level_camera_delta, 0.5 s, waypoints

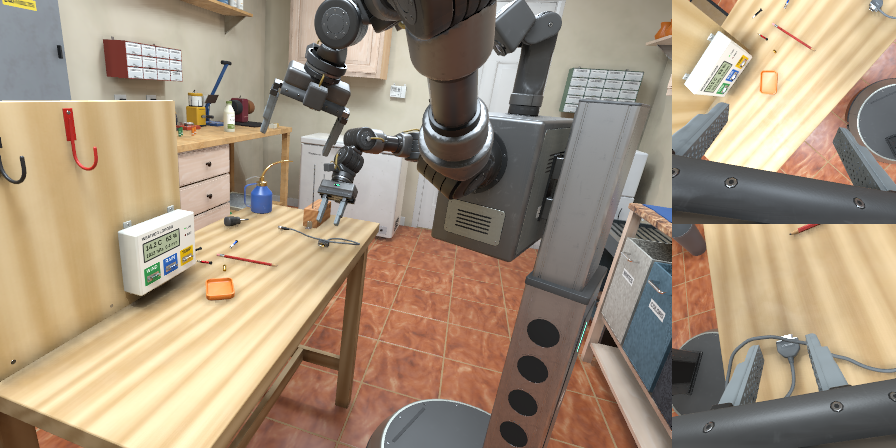R 6 375 1118, -25 77 -59, -92 0 39, 45. L -66 93 739, -33 90 27, 94 30 14, 110. Base. Camera 1242, 3 33 94, 100 -8 0

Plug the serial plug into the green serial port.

R504555506500500501501 L500500500
